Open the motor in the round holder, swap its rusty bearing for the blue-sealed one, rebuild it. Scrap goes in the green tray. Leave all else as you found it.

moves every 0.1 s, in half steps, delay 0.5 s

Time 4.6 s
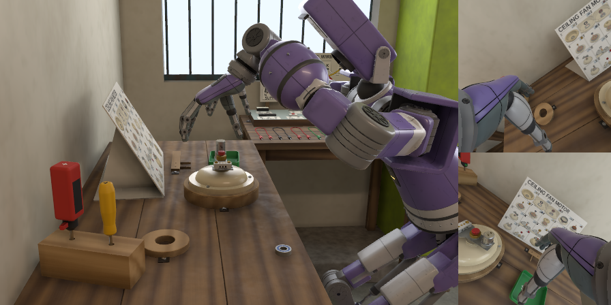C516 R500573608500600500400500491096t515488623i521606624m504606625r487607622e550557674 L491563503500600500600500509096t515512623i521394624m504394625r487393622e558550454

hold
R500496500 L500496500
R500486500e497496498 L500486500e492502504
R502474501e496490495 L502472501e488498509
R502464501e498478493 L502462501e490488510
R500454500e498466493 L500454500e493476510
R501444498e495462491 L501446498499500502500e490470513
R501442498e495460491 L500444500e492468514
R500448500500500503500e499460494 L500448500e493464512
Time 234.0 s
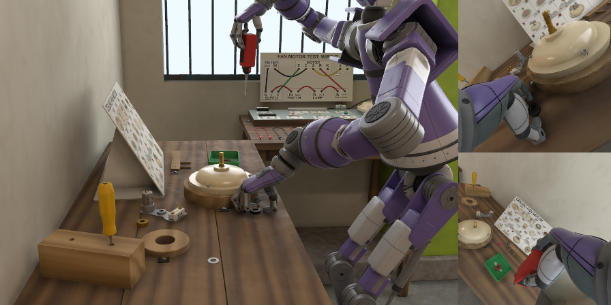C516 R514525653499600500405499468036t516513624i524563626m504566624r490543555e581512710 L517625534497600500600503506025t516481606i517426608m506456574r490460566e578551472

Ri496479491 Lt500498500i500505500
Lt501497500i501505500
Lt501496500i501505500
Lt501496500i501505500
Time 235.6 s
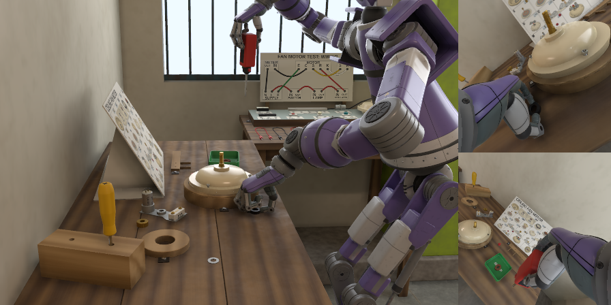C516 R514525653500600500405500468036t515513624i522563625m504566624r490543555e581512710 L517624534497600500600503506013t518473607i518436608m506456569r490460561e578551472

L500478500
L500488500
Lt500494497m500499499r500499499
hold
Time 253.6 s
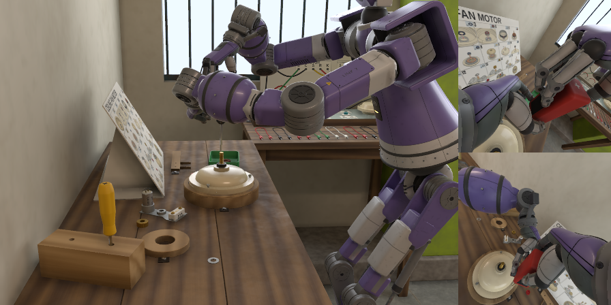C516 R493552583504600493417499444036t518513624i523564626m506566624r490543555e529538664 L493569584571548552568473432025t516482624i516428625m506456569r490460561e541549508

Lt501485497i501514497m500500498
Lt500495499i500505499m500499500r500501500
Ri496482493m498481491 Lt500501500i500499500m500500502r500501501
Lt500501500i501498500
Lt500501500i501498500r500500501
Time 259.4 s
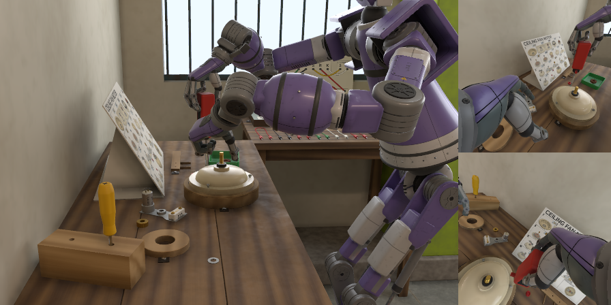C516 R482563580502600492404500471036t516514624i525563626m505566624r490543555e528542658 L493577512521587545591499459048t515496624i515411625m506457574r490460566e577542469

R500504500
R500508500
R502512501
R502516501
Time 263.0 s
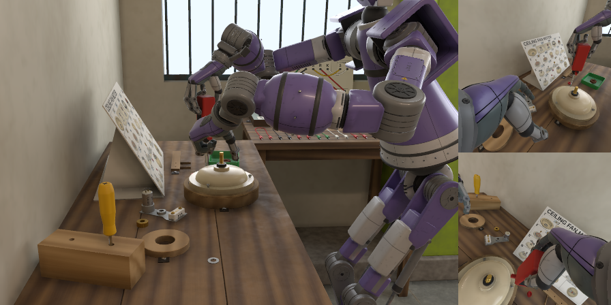C516 R482565580502600492405500470036t512513624i525562625m505567624r490543556e528543658 L493577512521587545591499459048t515496624i515411625m506457574r490460566e577542469

hold
R499512504502490501500t516546486
R500508503502476501500e507506510
R500502500503468500500
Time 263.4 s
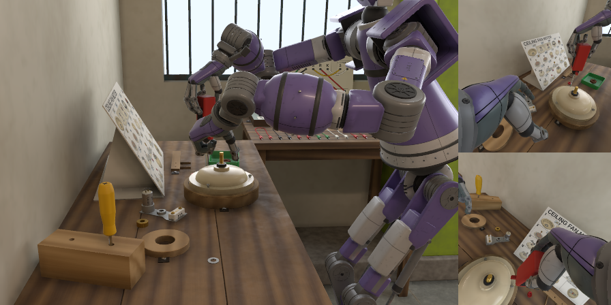C516 R482565580502600492405500468036t510512624i525560625m506567624r490544555e529543658 L493577512521587545591499459048t515496624i515411625m506457574r490460566e577542469

R500498500503466500500
R501494498500464500500i496480492m500482492
R504490498499464502500
R503488500500470500500t504544485i496478491m501484492
R503488500500476500500t501543486i496477491m501485493
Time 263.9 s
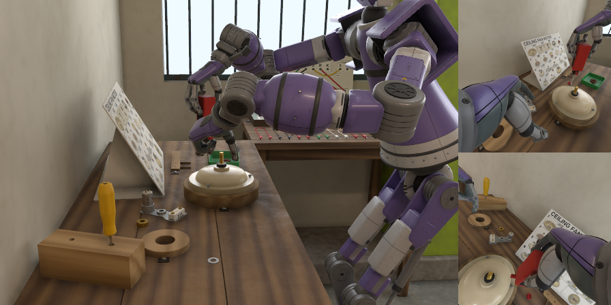C516 R482565580503600493410500457036t515513624i525562625m505566624r490543555e529543660 L493577512521587545591499459048t515496624i515411625m506457574r490460566e577542469

Rt497543486
R500498500
R499498502500514500500t495543487i498476491
R499496502500530500500
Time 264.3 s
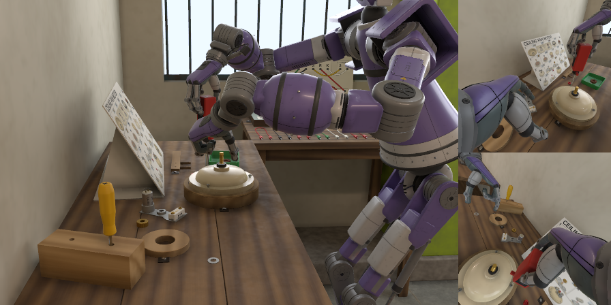C516 R482564579504600494424499435035t525514624i524564626m504564624r490543555e529542662 L493577512521586545591499459048t515496624i515411625m506457574r490460566e577542469

R499496502500534500500
R497494500500530500500t498543486i495478491m499483492
R498496499500518500500
R500498500
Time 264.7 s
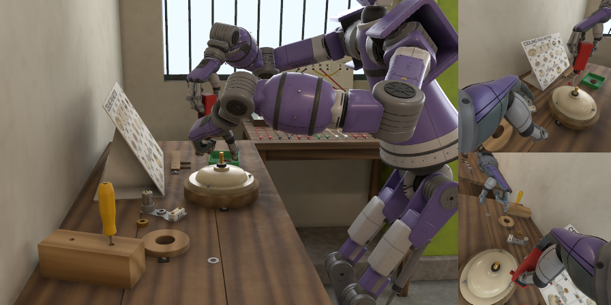C516 R483563580505600495429500429035t524514624i522564626m506564624r490543555e529542662 L493577512521587545591499459048t515496624i515411625m506457574r490460566e577542469

hold
hold
R501468496
R503442487t499544486
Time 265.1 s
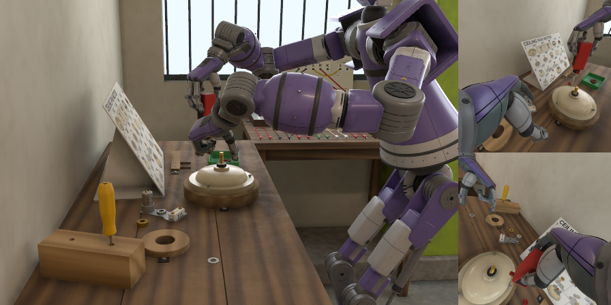C516 R482563580503600494416499446036t519513625i525563626m506565624r490543555e529541661 L493577512521587545591499459048t515496624i515411625m506457574r490460566e577542469

R503432457500502500500
R506450426500506500500
R508470405500506500500e474482412
R510492399500508500500
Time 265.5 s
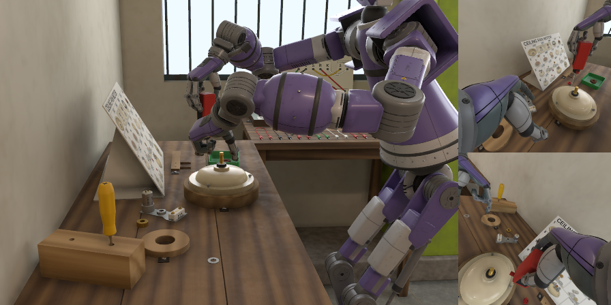C516 R482562580503600494415500447036t519513625i524564626m505565624r490543555e528540660 L493577512521587545591499459048t515496624i515411625m506457574r490460566e577542469

R510516402500508500500
R508530411499506502500
R506544434499504502500
R503548454499504502500
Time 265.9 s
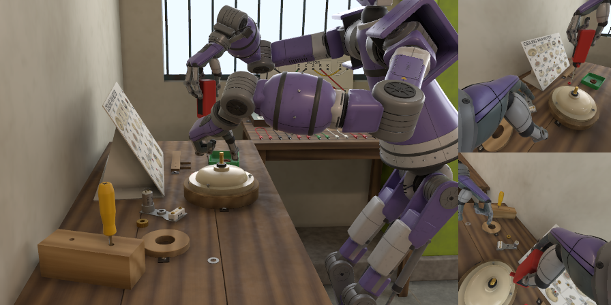C516 R483551569503600493414499450036t517513625i524563626m505565624r490543555e523534648 L493577512521587545591499459048t515496624i515411625m506457574r490460566e577542469

R501530478
R502510494
hold
hold
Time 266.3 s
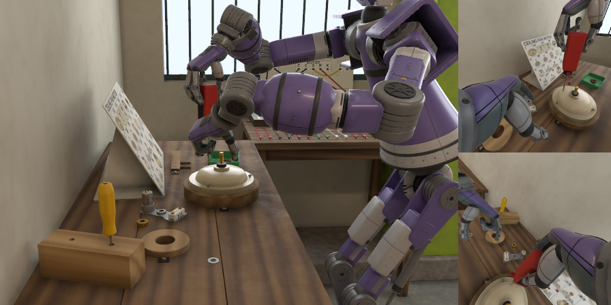C516 R485555550503600493411499454036t517513625i524563626m505565624r490543555e522535632 L493577512521587545591499459048t515496624i515411625m506457574r490460566e577542469

R500498500
hold
hold
R502506501
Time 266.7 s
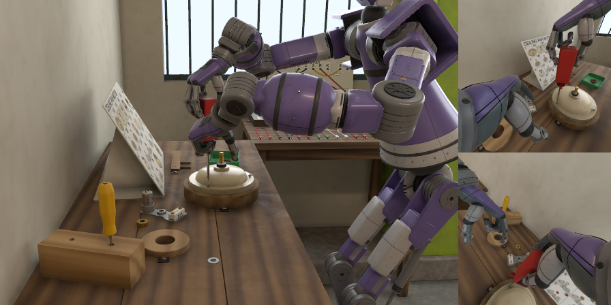C516 R485560545502600493411499455036t517513625i524563626m505566624r490543555e522537630 L493577512521587545591499459048t515496624i515411625m506457574r490460566e577542469

R502512501
R500512503
R499508502t500543486m501482491
R500506500
R500504500
R500504500
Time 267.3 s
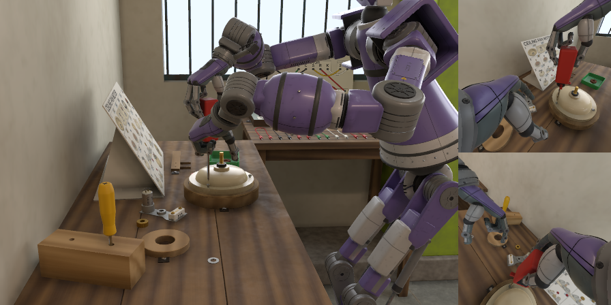C516 R485561545502600492411499455036t517513625i524563626m505565624r490543555e523537631 L493577512521587545591499459048t515496624i515411625m506457574r490460566e577542469

hold
R502502501t505543486i496479492m497480490
hold
R500502500
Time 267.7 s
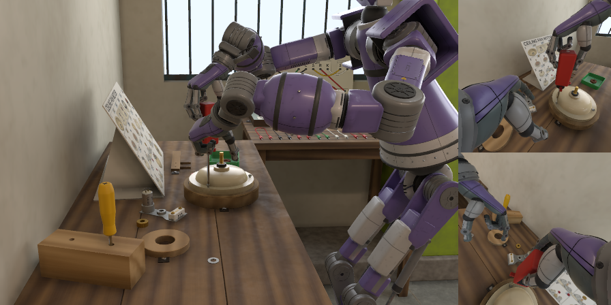C516 R485563546502600492411499455036t514514624i525563626m508567625r490543555e523538631 L493577512521587545591499459048t515496624i515411625m506457574r490460566e577542469

hold
Rt506543486
hold
hold
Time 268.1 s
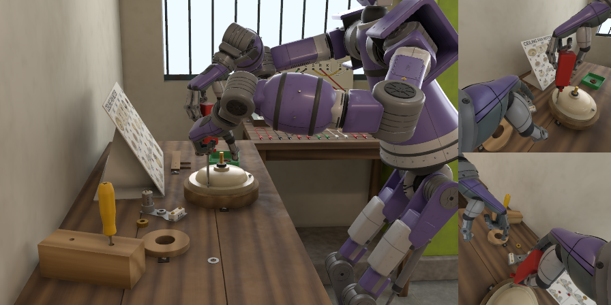C516 R485564546502600492411499455036t514514624i526563626m506567625r490543555e523538631 L493577512521587545591499459048t515496624i515411625m506457574r490460566e577542469

hold
R500502500
R500506500
R500510500
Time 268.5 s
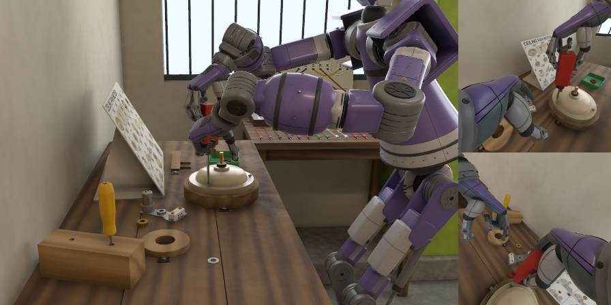C516 R485564546502600492411499455036t515514624i526563626m505566624r490543555e523538631 L493577512521587545591499459048t515496624i515411625m506457574r490460566e577542469

R500514500
R499516502
R499518502m500482492
hold
hold
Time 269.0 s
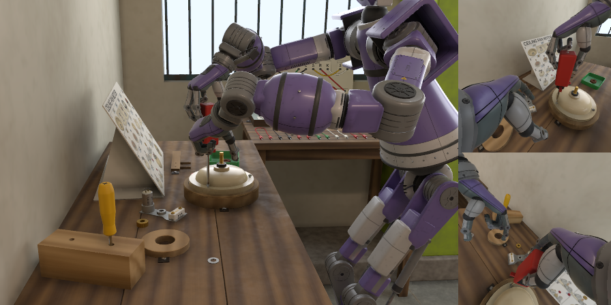C516 R485564545502600492411499455036t517513625i526563626m505566624r490543555e523538631 L493577512521587545591499459048t515496624i515411625m506457574r490460566e577542469

hold
R499518502
hold
R499518502t502544486i495478491
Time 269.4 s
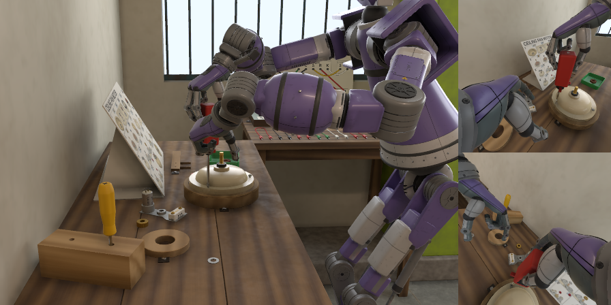C516 R485564545502600492411498455036t518513625i526563626m505565623r490543555e523539631 L493577512521587545591499459048t515496624i515411625m506457574r490460566e577542469

hold
R498520503
hold
hold
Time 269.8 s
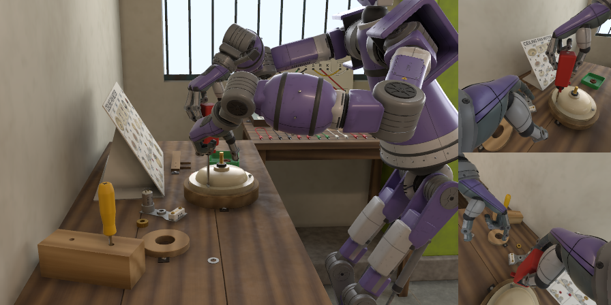C516 R485564545502600492411498455036t518513625i526563626m505565623r490543555e523539631 L493577512521587545591499459048t515496624i515411625m506457574r490460566e577542469

R499520502
hold
hold
hold
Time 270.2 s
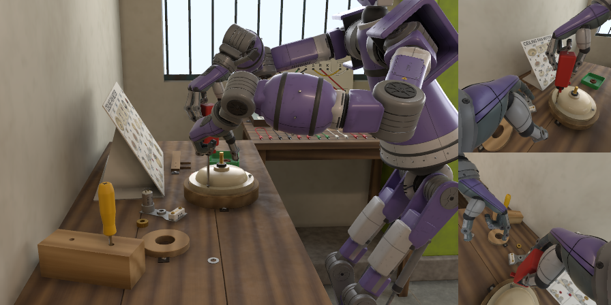C516 R485564545502600492411498455036t517513625i526563625m505565623r490543555e523539631 L493577512521587545591499459048t515496624i515411625m506457574r490460566e577542469

hold
hold
hold
hold
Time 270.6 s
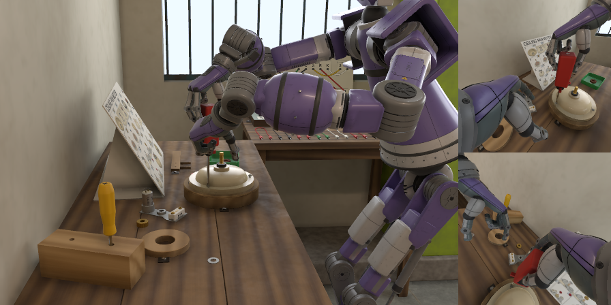C516 R485565545502600492411498455036t517513625i526563625m505565623r490543555e523539631 L493577512521587545591499459048t515496624i515411625m506457574r490460566e577542469

hold
hold
hold
hold
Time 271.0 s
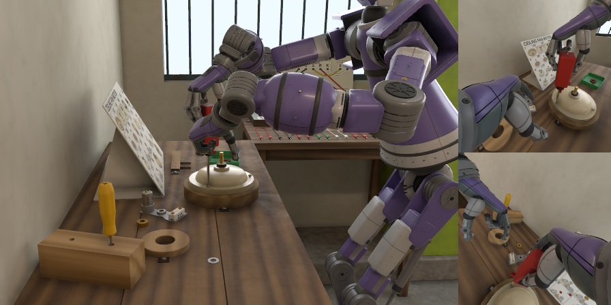C516 R485565545502600492411498455036t517513625i526562625m505565623r490543555e523539631 L493577512521587545591499459048t515496624i515411625m506457574r490460566e577542469

hold
hold
Rt510545486m500482492
hold
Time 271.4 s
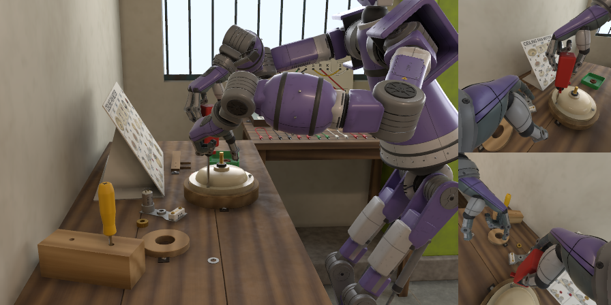C516 R485565545502600492411499455036t517513625i526562625m505565623r490543555e523539631 L493577512521587545591499459048t515496624i515411625m506457574r490460566e577542469

Rt516546486
hold
Rt519546485
hold
